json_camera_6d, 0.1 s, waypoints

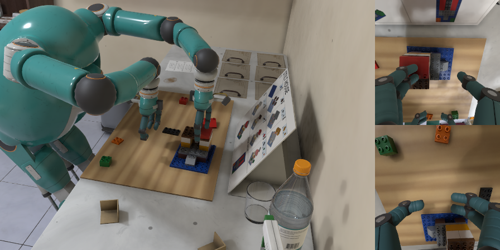R -129 30 1200, -4 85 52, 26 -49 83, 46, tips 0 -32 130, 12 31 131, -12 31 130. L 42 18 1141, -5 88 48, -25 45 -86, 77, tips 0 48 145, 12 -46 146, -12 -46 149. Base. Camera 739, 4 -85 -52
{"right": {"position": [-0.129, 0.030, 1.200], "rotation": [-0.964, -0.170, 0.203, 0.261, -0.490, 0.831], "gripper": 0.046, "thumb": [0.000, -0.032, 0.130], "index": [0.012, 0.031, 0.131], "middle": [-0.012, 0.031, 0.130]}, "left": {"position": [0.042, 0.018, 1.141], "rotation": [0.968, 0.162, -0.192, -0.246, 0.450, -0.858], "gripper": 0.077, "thumb": [0.000, 0.048, 0.145], "index": [0.012, -0.046, 0.146], "middle": [-0.012, -0.046, 0.149]}, "base": [0.000, 0.000, 0.000]}

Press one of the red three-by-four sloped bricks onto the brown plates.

{"right": {"position": [-0.128, 0.029, 1.199], "rotation": [-0.962, -0.176, 0.207, 0.268, -0.490, 0.830], "gripper": 0.046, "thumb": [0.000, -0.032, 0.130], "index": [0.012, 0.031, 0.131], "middle": [-0.012, 0.031, 0.130]}, "left": {"position": [0.045, 0.016, 1.139], "rotation": [0.968, 0.157, -0.196, -0.245, 0.412, -0.878], "gripper": 0.078, "thumb": [0.000, 0.048, 0.145], "index": [0.012, -0.047, 0.146], "middle": [-0.012, -0.050, 0.151]}, "base": [0.000, 0.000, 0.000]}
